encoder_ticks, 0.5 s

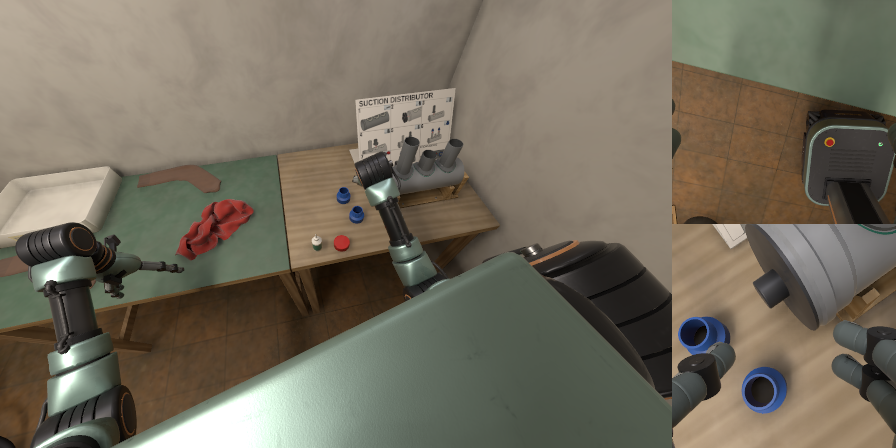R joints 10 7 113 -15 -95 131, 540 -353 161, 44 -38 -82, -70 -71 -5, 60, tips 0 -39 146, 12 38 146, -12 38 146. L joints 20 21 96 22 -111 92, 520 351 119, 9 0 -100, 0 -100 0, 126, tips 0 75 145, 12 -74 147, -12 -74 147. Torso joints 815. Base. Head -24 56. Camera 118 -28 714, 51 -23 -83, -41 -91 0
2159,2130,3339,1875,962,3533,60,0,-39,146,12,38,146,-12,38,146,2276,2285,3141,2293,789,3098,126,0,75,145,12,-74,147,-12,-74,147,815,0,0,2048,1774,2688

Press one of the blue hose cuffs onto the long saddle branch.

2080,2065,3324,1909,1051,3369,61,0,-39,146,12,38,146,-12,39,146,2276,2285,3140,2293,790,3098,126,0,75,145,12,-74,147,-12,-74,147,815,0,0,2048,1774,2688
